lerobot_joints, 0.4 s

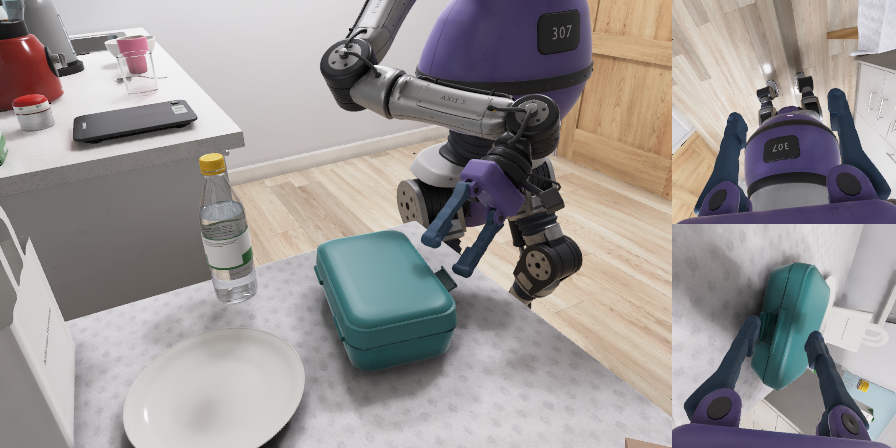R joints 34 47 -47 87 4 -97 27, 524 -520 81, 21 -77 -60, -11 -63 77, 58. L joints 110 2 -83 91 -70 97 -89, 371 -64 390, 0 0 -100, 0 -100 0, 100. Torso joints 248. Camera 983 -869 443, -81 33 -48, 41 91 -6
{"right_j1.pos": 33.5, "right_j2.pos": 47.1, "right_j3.pos": -46.5, "right_j4.pos": 87.5, "right_j5.pos": 3.8, "right_j6.pos": -96.7, "right_j7.pos": 27.4, "right_grip.pos": 58, "left_j1.pos": 110.0, "left_j2.pos": 2.1, "left_j3.pos": -82.7, "left_j4.pos": 90.8, "left_j5.pos": -69.7, "left_j6.pos": 97.3, "left_j7.pos": -88.6, "left_grip.pos": 100, "t1.pos": 248.4}

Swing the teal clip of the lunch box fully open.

{"right_j1.pos": 31.9, "right_j2.pos": 52.1, "right_j3.pos": -42.4, "right_j4.pos": 88.9, "right_j5.pos": 12.6, "right_j6.pos": -91.1, "right_j7.pos": 26.9, "right_grip.pos": 58, "left_j1.pos": 110.0, "left_j2.pos": 2.1, "left_j3.pos": -82.7, "left_j4.pos": 90.8, "left_j5.pos": -69.7, "left_j6.pos": 97.3, "left_j7.pos": -88.7, "left_grip.pos": 100, "t1.pos": 248.4}
